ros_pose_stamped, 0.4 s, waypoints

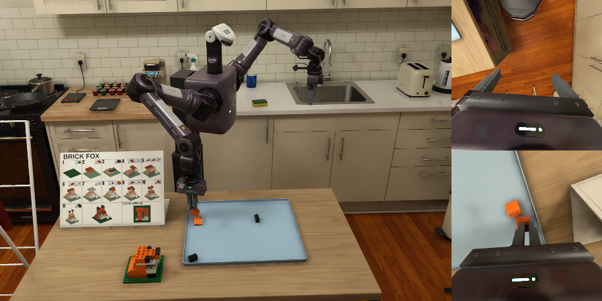R 116 -494 60, 0 0 -100, -100 -8 0, 8. L 498 117 354, 0 0 -100, 0 100 0, 110. Base. Camera 674 -1755 993, -28 85 -44, 95 30 -2
right_pose: {position: {x: 0.1157, y: -0.4939, z: 0.0601}, orientation: {x: -0.734, y: 0.679, z: 0.000, w: 0.000}}
right_gripper: {position: 0.0085}
left_pose: {position: {x: 0.4982, y: 0.1172, z: 0.3542}, orientation: {x: 0.000, y: -1.000, z: -0.001, w: 0.001}}
left_gripper: {position: 0.1100}
base: {forward: 0.0000, left: 0.0000, turn_left: 0.000}

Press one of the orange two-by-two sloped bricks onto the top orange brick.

right_pose: {position: {x: 0.1105, y: -0.5365, z: 0.1029}, orientation: {x: -0.818, y: 0.575, z: 0.000, w: 0.000}}
right_gripper: {position: 0.0000}
left_pose: {position: {x: 0.4979, y: 0.1181, z: 0.3544}, orientation: {x: 0.000, y: -1.000, z: -0.001, w: 0.001}}
base: {forward: 0.0000, left: 0.0001, turn_left: 0.000}
